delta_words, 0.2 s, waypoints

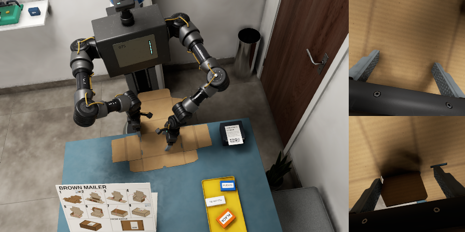R -310 1453 851, 0 100 -1, 16 -1 -99, 93. L -155 1472 769, -37 93 -6, -15 0 99, 96. Base. Camera 1489, -6 84 53, 100 7 0

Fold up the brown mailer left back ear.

R right 1 up 15 near 11 tipaway 0 close 7 L down 16 away 1 tipaway 0 open 1 B500500500
